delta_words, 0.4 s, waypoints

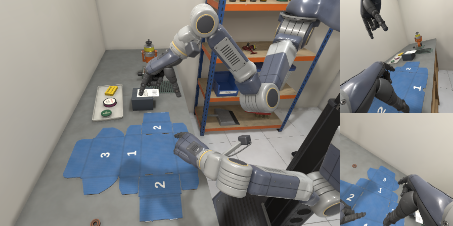R -30 313 504, 0 100 0, -100 0 6, 72, tips 15 -12 123, 15 105 124, 6 43 75, -10 40 66, -21 39 60. L 67 485 433, -4 84 55, 69 42 -59, 72, tips 15 12 123, 15 -105 124, 6 -44 74, -10 -40 66, -21 -39 60. Base. Camera 616, 1 61 79, 100 -1 0

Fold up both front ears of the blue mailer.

R right 0 tipaway 0 close 1t500500500i500500501m500500500r500501500l500500500 L left 16 down 25 near 32 tipnear 13 cw 4 tipleft 6 close 1t500500500i500500501m500500500r500500501l500500500 B500500500
